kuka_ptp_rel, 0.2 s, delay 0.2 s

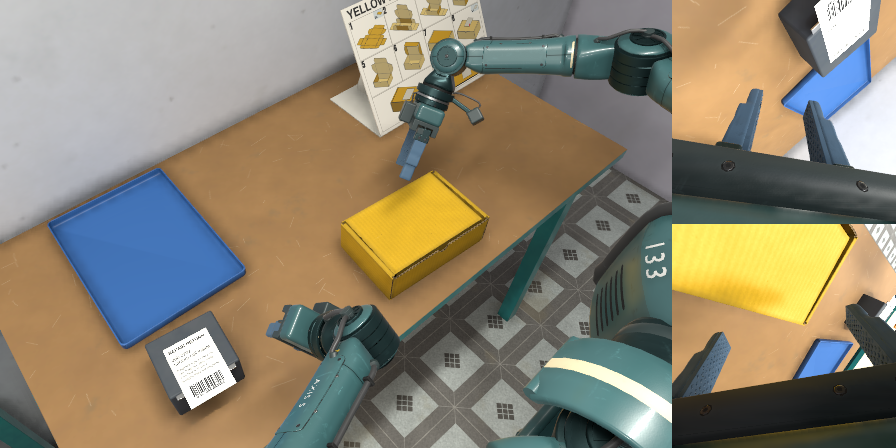R joints 82 30 -95 61 126 -70 -18, 559 -111 157, -13 59 -80, -59 60 54, 110. L joints 80 69 -106 134 27 -72 24, 433 275 152, 64 12 -76, 62 50 60, 40. Torso joints 491. Base. Camera 108 467 879, 47 -42 -78, -67 -74 -1

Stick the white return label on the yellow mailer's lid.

L: PTP_REL {A1 -3.51, A2 9.61, A3 -2.14, A4 -3.06, A5 -18.09, A6 16.20, A7 -1.13}
